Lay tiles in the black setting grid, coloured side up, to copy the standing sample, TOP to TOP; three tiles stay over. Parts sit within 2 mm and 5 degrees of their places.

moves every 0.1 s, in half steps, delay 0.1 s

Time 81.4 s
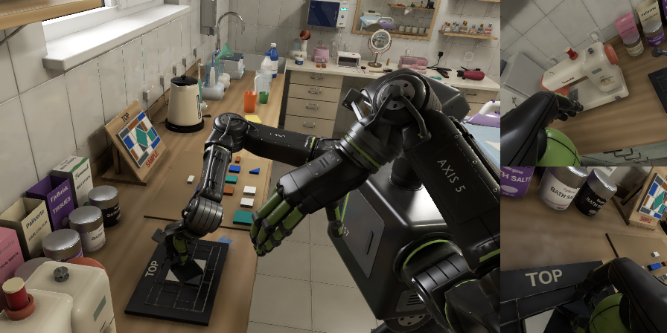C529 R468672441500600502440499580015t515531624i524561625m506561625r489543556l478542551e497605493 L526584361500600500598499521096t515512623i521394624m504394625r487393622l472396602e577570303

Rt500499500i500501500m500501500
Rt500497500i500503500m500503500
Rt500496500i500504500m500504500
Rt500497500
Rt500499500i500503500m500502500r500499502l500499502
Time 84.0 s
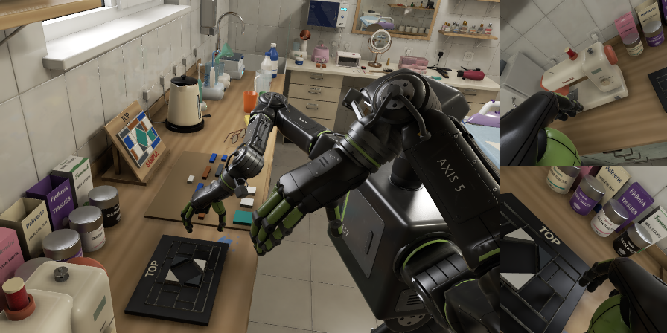C529 R484663464500600500401500489066t515507624i524587625m506587625r490540566l479539560e527603538 L526584361500600500598499521096t515512623i521394624m504394625r487393622l472396602e577570303

R544498554500432500500
R541500551500434503500
R539502550500434503500
R541504551502434501500
R542506553503434500500
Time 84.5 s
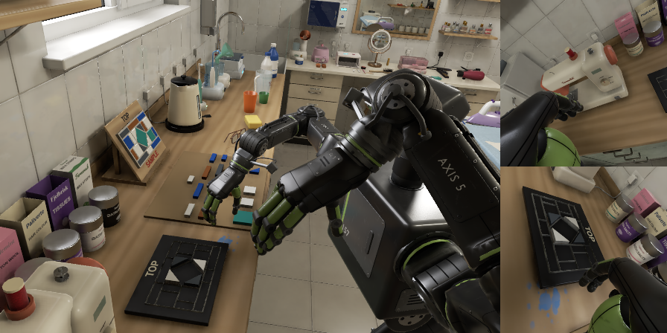C529 R496663479500600500427500431066t515507624i524587625m506587625r490540566l479539560e561617553 L527584362500600500598499521096t515512623i521394624m504394625r487393622l472396602e577570303

R544510551503432500500e550528502
R543512548503436500500
R538514542503444500500
R533518532503454497500
R524520522503468497500
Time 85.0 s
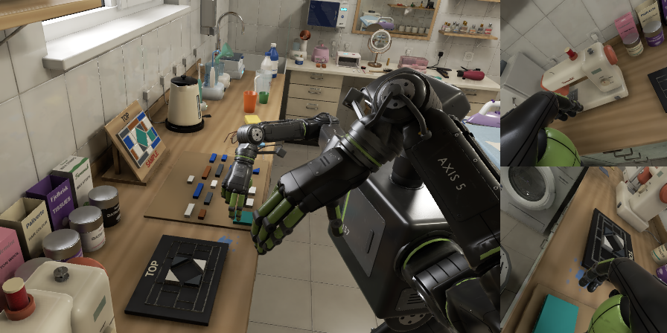C529 R508667492500600500476500403066t515507624i524587625m506587625r490540566l479539560e574623553 L527584362500600500598500521096t515512623i521394624m504394625r487393622l472396602e577570303

R514518511501482498500
R506508505
hold
hold
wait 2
R500498497
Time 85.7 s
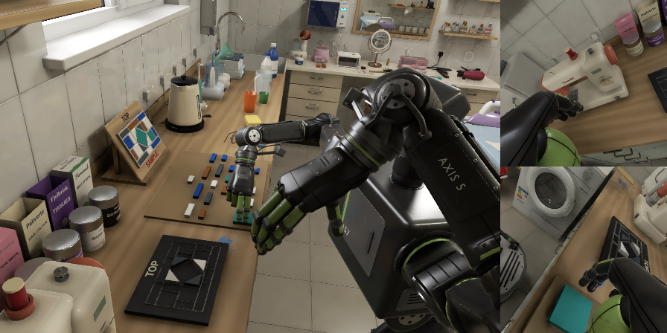C529 R511670494501600501488501401066t515507624i524587625m506587625r490540566l479539560e575623553 L527584362500600500598500521096t515512623i521394624m504394625r487393622l472396602e577570303

R498500496
hold
R498498499
hold
hold
R501514498502498501500
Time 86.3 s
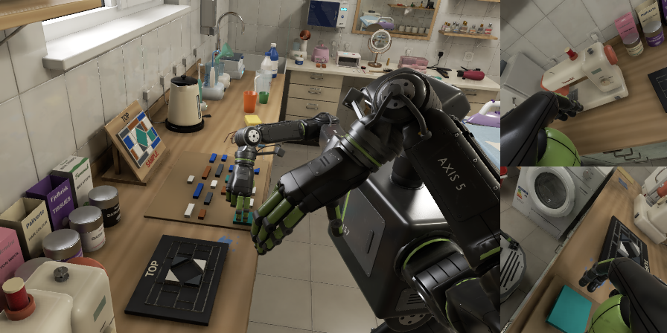C529 R510670494501600501488501401066t515507624i524587625m506587625r490540566l479539560e575623553 L527584362500600500598500521096t515512623i521394624m504394625r487393622l472396602e577570303

R500528500503498500500
R500522500
hold
hold
hold
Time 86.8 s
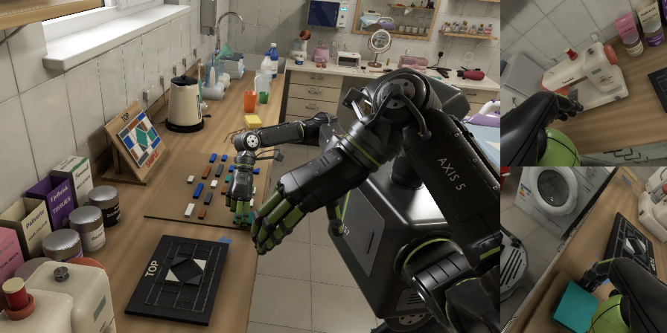C529 R510674494501600502489502401066t515507624i524587625m506587625r490540566l479539560e574622553 L527584362500600500598500521096t515512623i521394624m504394625r487393622l472396602e577570303

Rt500505500i500495500m500495500
hold
Ri500495500m500495500
Rt500504500i500495500m500495500
Rt500504500i500495500m500495500
Rt500502500i500499500m500499500
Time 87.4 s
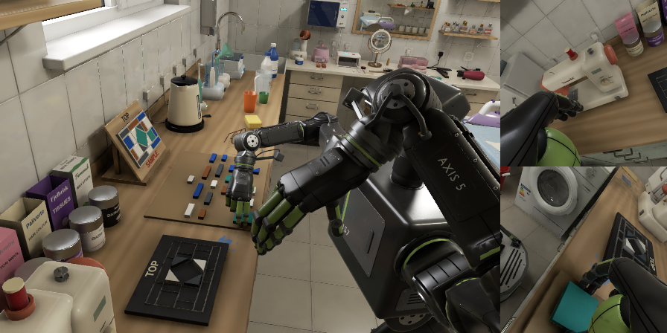C529 R510674494501600502489502401056t515511624i524581625m506581625r490540566l479539560e574622553 L527584362500600500598500521096t515512623i521394624m504394625r487393622l472396602e577570303

Rt501509500i500498500m500498500r500500498l500501498
Rt501515499i499495500m500495499r500500497l501500497
Rt501517498i499493499m500493498l501500497
Rt501517498i499491499m500491498r500500497l501500497
Rr500500497
Rr500500497l500500498
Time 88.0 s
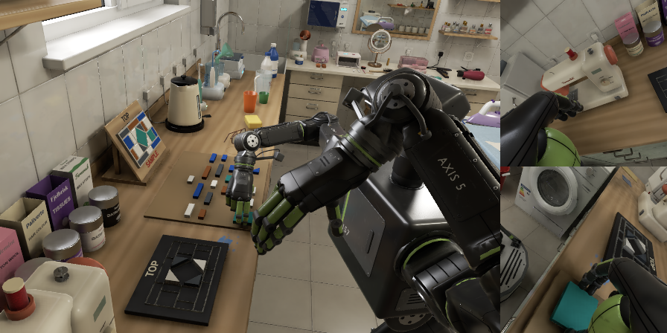C529 R510674494501600502489502401053t515513625i523581625m506581625r490540562l479539556e574622553 L527584362500600500598500521096t515512623i521394624m504394625r487393622l472396602e577570303

Rr500500497l500500498
R499492494500502500500
R496482492r500501497l500501498
R490474481500506500500
R481470464500512500500
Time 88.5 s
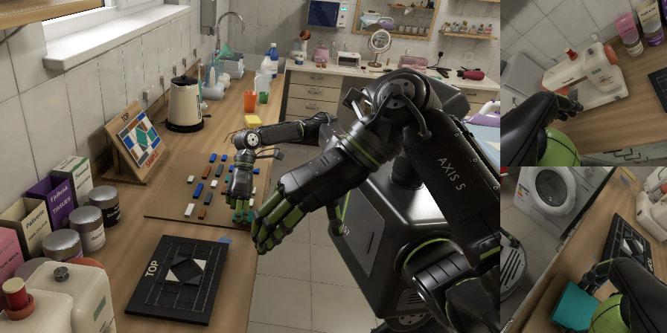C529 R510672493502600502487502401053t515513625i523581625m506581625r490541558l479540553e574622553 L527584362500600500598500521096t515512623i521394624m504394625r487393622l472396602e577570303

R471470443499520502500r500501499l500501499
R463472428499526502500
R458476419500528500500
R453480412500532500500t500516497i500491499r499501499l500501499
R451486408499534502500
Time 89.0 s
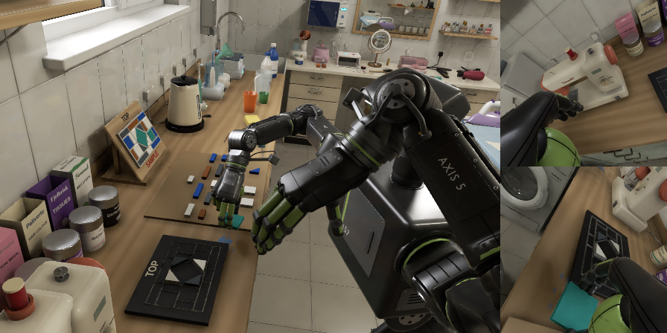C529 R499665475501600502466503406053t515513625i523581625m506581625r490542557l478541552e559616552 L527584362500600500598500521096t515512623i521394624m504394625r487393622l472396602e577570303

R451490408499532502500
R451494408499532502500e399454454
R451496408499534502500e397450437
R453500412499534502500
R456504415499532502500
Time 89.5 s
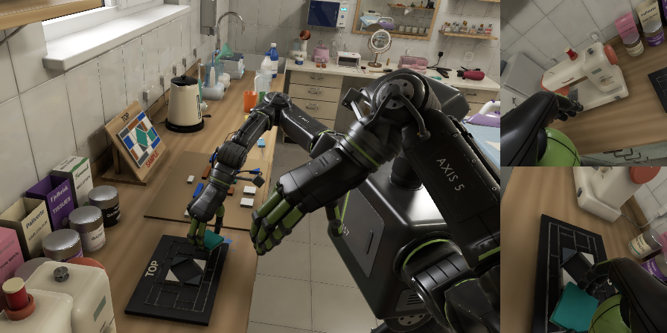C529 R485664450501600502438502422053t515512624i524580625m506580625r490542556l478542551e531603540 L526584361500600500598499521096t515512623i521394624m504394625r487393622l472396602e577570303

R458508425500528500500
R465514438502524501500
R476516457500518503500
R486516473499510502500
R494514488
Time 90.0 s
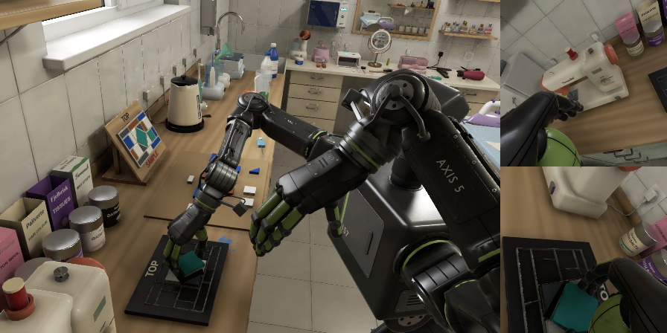C529 R475667433500600502422501437053t515512624i524580625m506580625r490542556l478542551e512600522 L526584361501600500598499521096t515512623i521394624m504394625r487393622l472396602e577570303

R500506497499502502500
Rt502517498
hold
hold
hold
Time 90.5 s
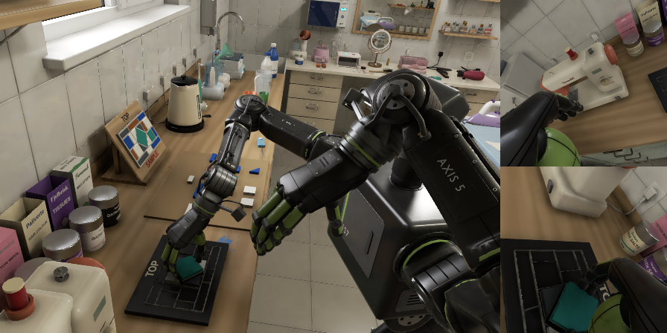C529 R475669432500600501421500438053t515512624i524580625m506580625r490542556l478542551e510601520 L526584361500600500598500521096t515512623i521394624m504394625r487393622l472396602e577570303

hold
R502498504
hold
hold
R503496500
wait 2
R500500500503502500500
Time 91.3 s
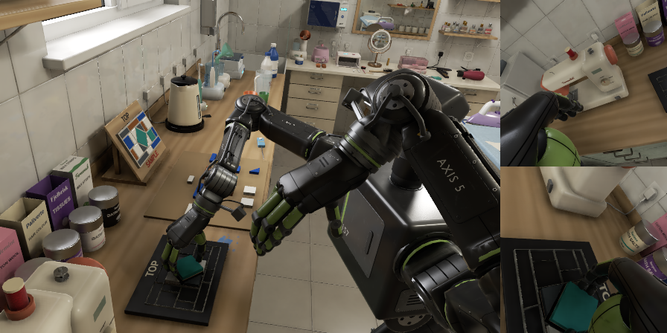C529 R475669433500600501421500438053t515512624i524580625m506580625r490542556l478542551e510601520 L526584361500600500598499521096t515512623i521394624m504394625r487393622l472396602e577570303

R499504502
R499506502
R502504501
hold
hold
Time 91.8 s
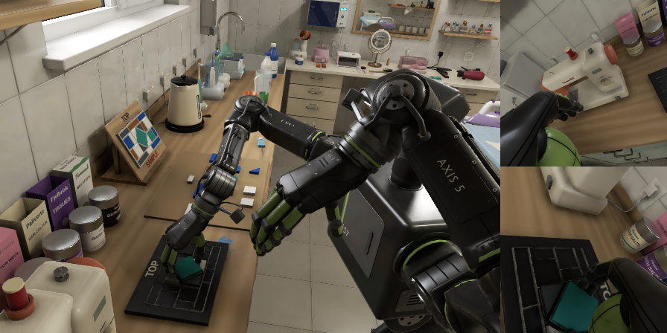C529 R474670433500600502421501439053t515512624i524580625m506580625r490542556l478542551e510601520 L526584361500600500598499521096t515512623i521394624m504394625r487393622l472396602e577570303

hold
Rt501513499i499493500m500493499
Rt500505500i500497500m500497500
Rt500499500i500501500m500501500
Rt500498500i500503500m500503500
Rt500496500i500505500m500505500
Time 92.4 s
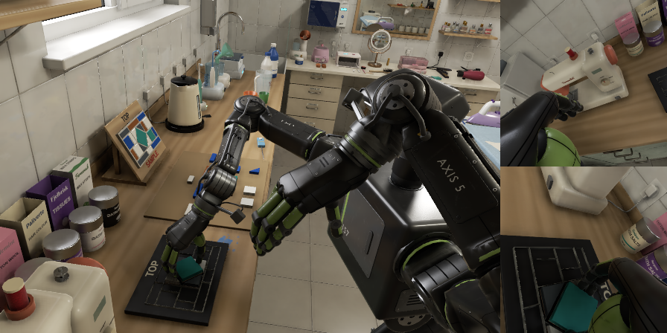C529 R474670433500600502421501439055t515511624i524581625m506581625r490542556l478542551e510601520 L526584361500600500598499521096t515512623i521394624m504394625r487393622l472396602e577570303

Rt500496500i500505500m500505500r500498503l500499501
Rt500497500m500505500r500498506l501498505
Rt500499500r500498506l500499504
Rm500501500r500500503l501498504
Rm500499500r500500502l501498503
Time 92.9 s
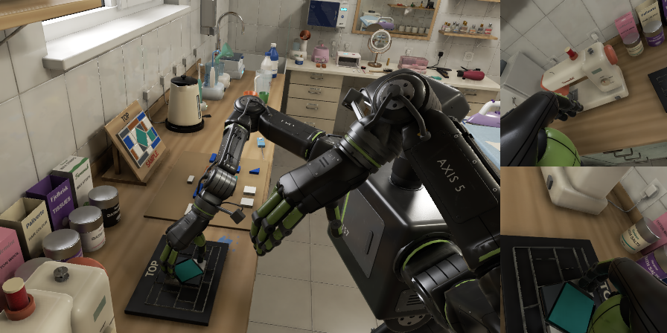C529 R474670433500600502421501439065t515507624i524586625m507587625r490540561l478540555e510601520 L526584361500600500598499521096t515512623i521394624m504394625r487393622l472396602e577570303

Rm500499500r500500502l501499503
hold
Rr500500502
Rr500500502l500500501
R502488501l500500501
R502476501
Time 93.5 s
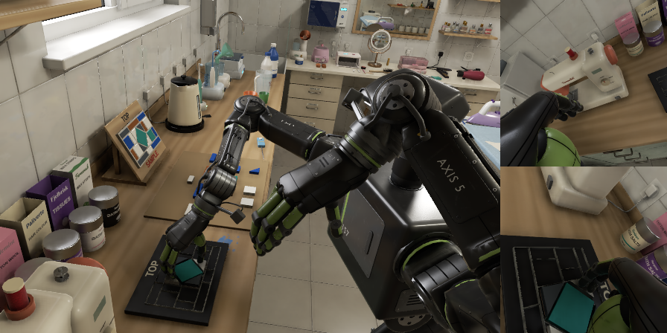C529 R474670433500600502421501439065t515507624i524587625m507587625r490540565l479539559e510601520 L526584361500600500598499521096t515512623i521394624m504394625r487393622l472396602e577570303

R502464501
R503458500e506476499
R503472500
hold
hold
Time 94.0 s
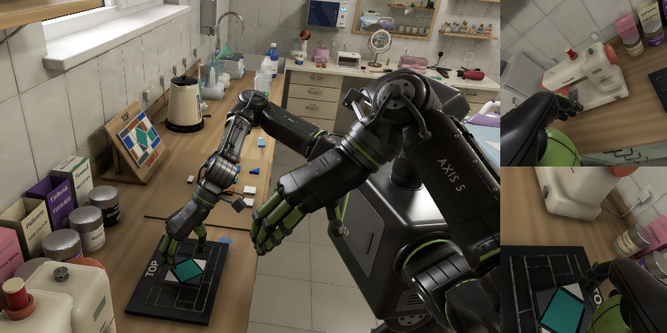C529 R474662433500600502421501439065t515507624i524587625m507586625r490540566l478539559e511597520 L526584361500600500598500521096t515512623i521394624m504394625r487393622l472396602e577570303

hold
Rt500499500i499502500m499496499
Rt500493501i496508501m499482491
R502496501t500486500i494514500m499462471
Rt500484499i494514499m500464457
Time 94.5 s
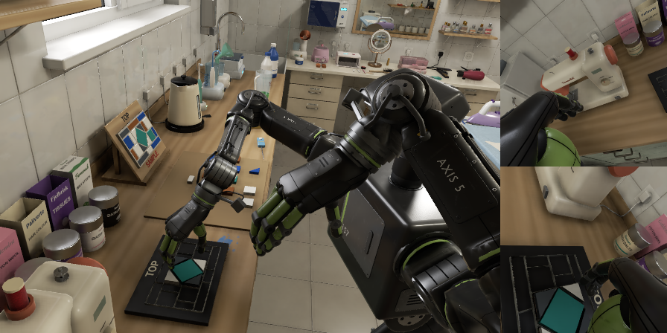C529 R474662433500600502421501439066t515502625i522593626m505573619r490540566l478539559e511597520 L526584361500600500598499521096t515512623i521394624m504394625r487393622l472396602e577570303

Rt500488498i495510497m501479465
hold
Rm501498493
Rm500500495
Rt500504501i499496500
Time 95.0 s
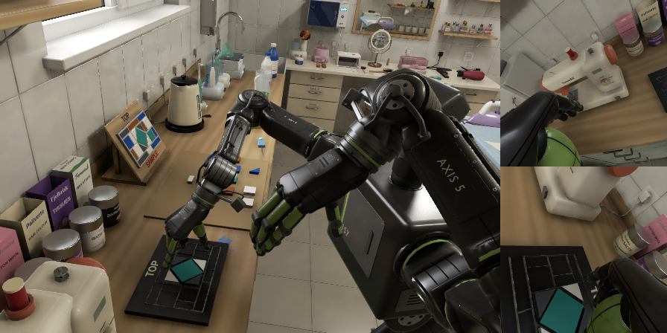C529 R474662433500600502421501439070t515488623i516602625m506543577r490540566l478539559e511597520 L526584361500600500598499521096t515512623i521394624m504394625r487393622l472396602e577570303

R501498511500504500500t500512501i499489500
R500500526500506500500t500513501
R499500543500508500500t500512498i500494498
R495500560500512500500t500510493i500492488
R492500579500516503500t500513485i501488482
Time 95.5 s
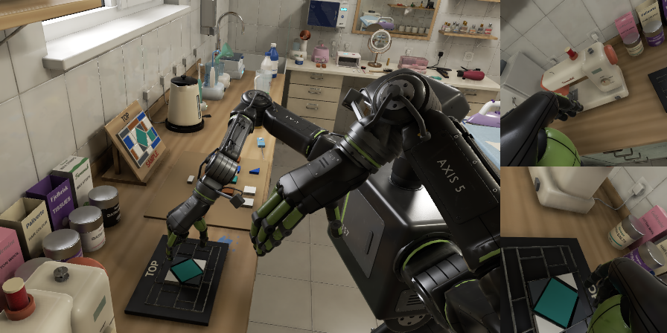C529 R474663440500600502418502443048t515503623i515589625m506544575r490540566l478539559e514598524 L526584361500600500598499521096t515512623i521394624m504394625r487393622l472396602e577570303

R490502592502518501500t501511485i502490485e556516558
R490502601500520500500t501511489i501491493e564516557
R489502605500520500500t501511495i501490498
R489504605500522500500t501510499i501492500
R488504606500522500500t501508500i501495500
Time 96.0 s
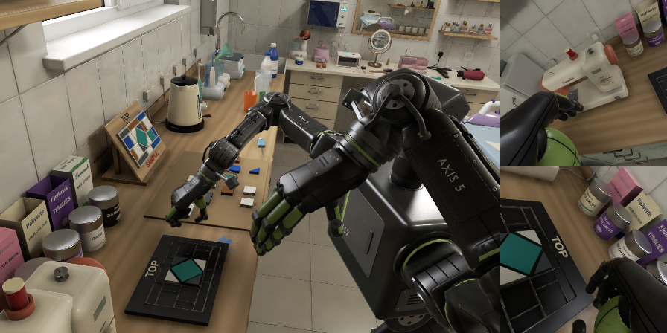C529 R471664467500600502409501459020t516522606i517570608m506544575r490540566l478539559e530604540 L526584361500600500598499521096t515512623i521394624m504394625r487393622l472396602e577570303

R488504606500522500500t501500500i500499500
R489504605500522500500t500497499i501497499m500500499r500500499
R489506605503522500500t500500499i500498500m501500500r500500501
R487506605503520500500t500503500i500498500r500500501
R487506605500520500500t500504500
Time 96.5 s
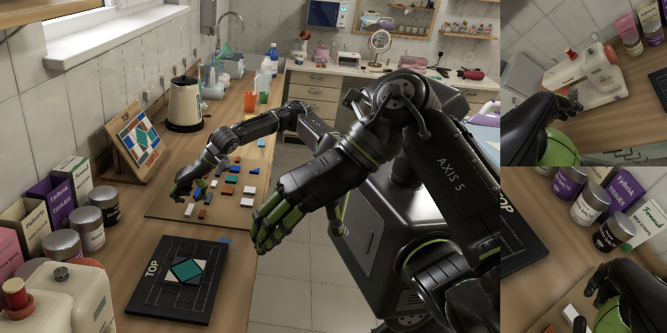C529 R468666497501600502402502479015t517525606i518566608m506543574r490540566l478539559e549612550 L526584362500600500598499521096t515512623i521394624m504394625r487393622l472396602e577570303

R488506606500522500500i500496499m500500499r500500499
R488508606502522501500i500499500m499500500r500500499
R488510604502522501500t500501499i500498499m499500500e530516504
R489510599500522500500t500500501i500502500e522514502
R490512595500520500500t500500501e514510501
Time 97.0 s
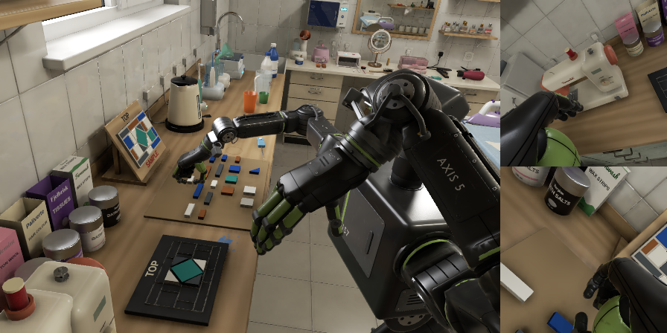C529 R465669526502600501400502499010t517529606i518564607m506543574r490540566l478539559e560616552 L526584362500600500598500521096t515512623i521394624m504394625r487393622l472396602e577570303

R491514581502516501500
R492516563502514501500
R495516545502510501500
R497514526
R501508511501502498500
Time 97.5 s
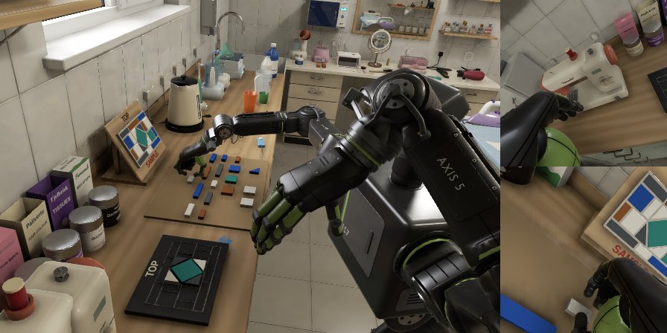C529 R464674545501600501401501512011t517529607i518566607m506543574r490540566l478539559e562618553 L526584362500600500598500521096t515512623i521394624m504394625r487393622l472396602e577570303

R502502501
hold
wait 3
R500496497
R499496494
hold
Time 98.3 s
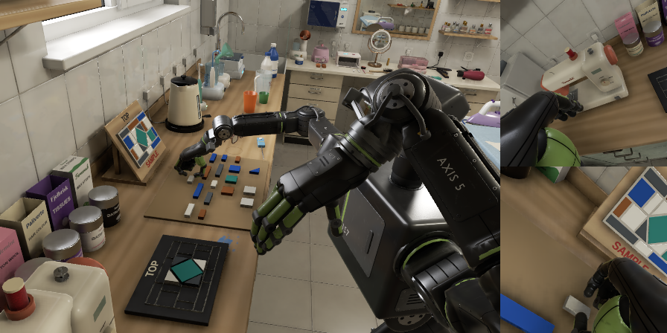C529 R463674546502600501401502513011t517529607i518566607m506543574r490540566l478539559e562617553 L526584362500600500598500521096t515512623i521394624m504394625r487393622l472396602e577570303

hold
hold
R501510498
R501520498499502502500
R503514500
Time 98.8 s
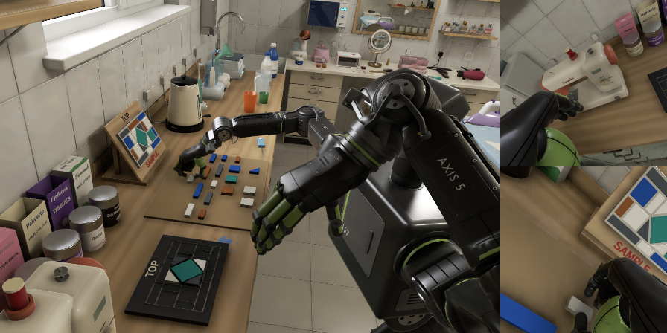C529 R463676545502600501401502513011t517529607i518566607m506543574r490540566l478539559e561617553 L526584362500600500598500521096t515512623i521394624m504394625r487393622l472396602e577570303

hold
hold
hold
Rt500505500i500496501
hold
Ri500495500
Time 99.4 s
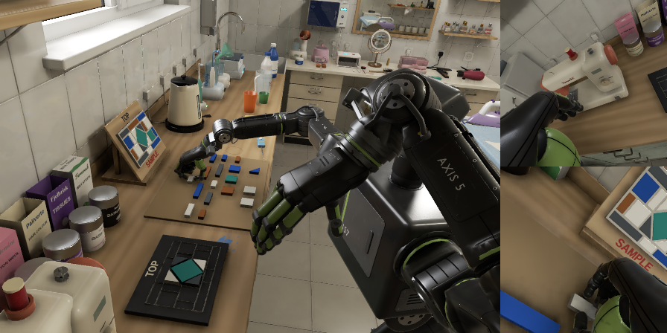C529 R464677545502600501401501513008t517531607i518564608m506543574r490540566l478539559e562617553 L526584362500600500598500521096t515512623i521394624m504394625r487393622l472396602e577570303

Ri500494500
Rt500497499i500499499
Rt501500498i501497498m500500499
Rt501502498m500500497r500501498l500501498
Rt501504498i501495498r500500497l501501498
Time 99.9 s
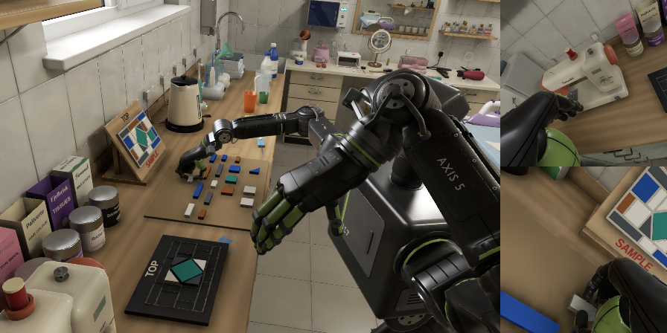C529 R464677545502600501401501513006t518532606i518560607m506543573r490540566l478539559e562617553 L526584362500600500598500521096t515512623i521394624m504394625r487393622l472396602e577570303

R500498497t500504498m500500497r500500497l501501497
Rt500505498i501494498m500500497r500500497
Rt500506497i501493497m500500497r500500497l500500498
R501492496500498500500i501492497m500500497r500500497l500500498
R502482488500496500500t500507497i501492496m500500497r500500497l500500498
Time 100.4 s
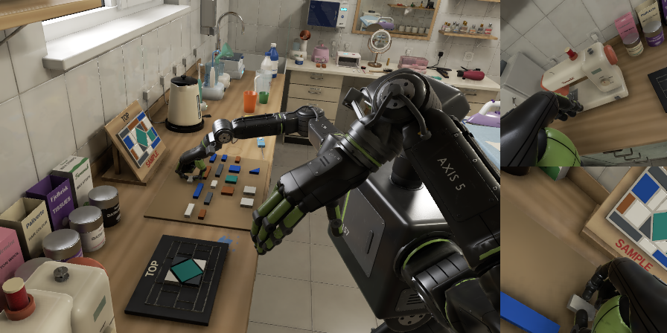C529 R463677545502600501401501513005t518532606i518560608m506543568r490540561l479540555e562617553 L527584362500600500598500521096t515512623i521394624m504394625r487393622l472396602e577570303

R503470471502490501500
R503466448502482501500t501508496i502491495m500501497r500501498l500501498
R505468424500474500500
R507470403500466500500
R508476388500460500500m500501499r500501498l500501499
